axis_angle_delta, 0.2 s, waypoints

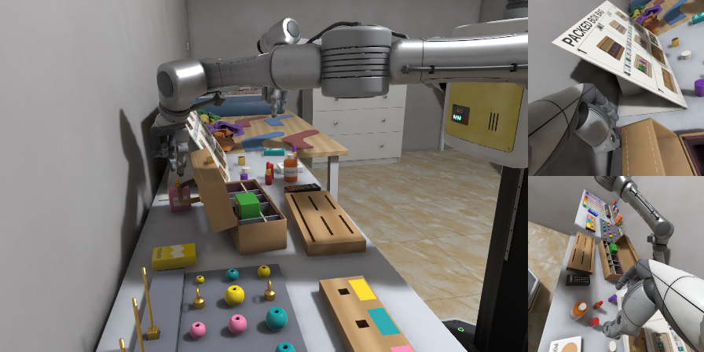R 504 -311 205, 0 0 -100, 50 86 0, 45, tips 12 9 133, 17 93 135, 6 47 80, -11 44 71. L 786 -140 106, 0 0 -100, -46 89 0, 16, tips 15 -27 134, 16 -73 136, 7 -47 80, -11 -43 71. Base. Camera 698 730 354, -13 -94 -31, -99 15 -3

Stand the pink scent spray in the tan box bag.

right position: 0.0 0.1 0.0; rotation: 0.04 -0.10 0.99 0.5; gripper: 4.5; thumb: 0.0 0.0 0.0; index: 0.0 0.1 0.0; middle: 0.0 0.0 0.0; ring: 0.0 0.0 -0.1
left position: 0.0 0.1 0.0; rotation: -0.17 -0.52 -0.84 0.6; gripper: 1.6; thumb: 0.0 0.0 0.0; index: 0.0 0.0 0.0; middle: 0.0 0.0 -0.1; ring: 0.0 -0.1 -0.1
base: 0.0 -0.1 -0.1
